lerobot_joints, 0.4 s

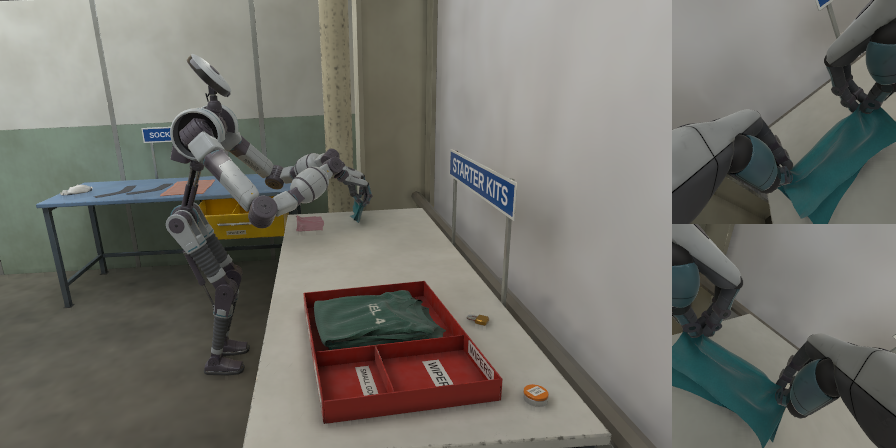R joints 57 25 -41 100 20 -73 34, 803 -74 924, 15 3 -99, 97 16 15, 0, tips 25 54 151, 30 72 155, 6 66 153. L joints 54 28 -37 101 20 -72 33, 799 112 925, 16 -3 -99, -98 14 -16, 0, tips 20 -48 154, 29 -65 155, 7 -62 154. Torso joints 509. Base. Camera 641 -2422 1539, 1 96 -29, 100 -2 -4
{"right_j1.pos": 57.2, "right_j2.pos": 25.5, "right_j3.pos": -40.9, "right_j4.pos": 99.6, "right_j5.pos": 19.8, "right_j6.pos": -72.9, "right_j7.pos": 34.0, "right_grip.pos": 0, "right_thumb_x.pos": 24.6, "right_thumb_y.pos": 53.9, "right_thumb_z.pos": 150.7, "right_index_x.pos": 30.3, "right_index_y.pos": 71.7, "right_index_z.pos": 154.7, "right_middle_x.pos": 6.0, "right_middle_y.pos": 66.3, "right_middle_z.pos": 152.7, "left_j1.pos": 54.4, "left_j2.pos": 27.5, "left_j3.pos": -37.0, "left_j4.pos": 101.3, "left_j5.pos": 20.0, "left_j6.pos": -72.4, "left_j7.pos": 32.6, "left_grip.pos": 0, "left_thumb_x.pos": 20.2, "left_thumb_y.pos": -47.7, "left_thumb_z.pos": 153.7, "left_index_x.pos": 29.0, "left_index_y.pos": -64.5, "left_index_z.pos": 155.1, "left_middle_x.pos": 6.6, "left_middle_y.pos": -62.4, "left_middle_z.pos": 154.5, "t1.pos": 509.5, "forward.pos": 0.0, "left.pos": 0.0, "turn_left.pos": 0.0}

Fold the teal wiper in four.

{"right_j1.pos": 58.5, "right_j2.pos": 25.7, "right_j3.pos": -39.7, "right_j4.pos": 102.1, "right_j5.pos": 19.9, "right_j6.pos": -74.6, "right_j7.pos": 34.0, "right_grip.pos": 0, "right_thumb_x.pos": 24.5, "right_thumb_y.pos": 73.0, "right_thumb_z.pos": 142.4, "right_index_x.pos": 29.2, "right_index_y.pos": 53.3, "right_index_z.pos": 147.6, "right_middle_x.pos": 6.4, "right_middle_y.pos": 61.5, "right_middle_z.pos": 150.3, "left_j1.pos": 55.6, "left_j2.pos": 27.9, "left_j3.pos": -35.7, "left_j4.pos": 103.9, "left_j5.pos": 20.5, "left_j6.pos": -73.4, "left_j7.pos": 32.3, "left_grip.pos": 0, "left_thumb_x.pos": 25.2, "left_thumb_y.pos": -78.6, "left_thumb_z.pos": 141.0, "left_index_x.pos": 28.7, "left_index_y.pos": -44.3, "left_index_z.pos": 146.2, "left_middle_x.pos": 6.8, "left_middle_y.pos": -52.6, "left_middle_z.pos": 149.2, "t1.pos": 509.4, "forward.pos": 0.0, "left.pos": 0.0, "turn_left.pos": 0.0}
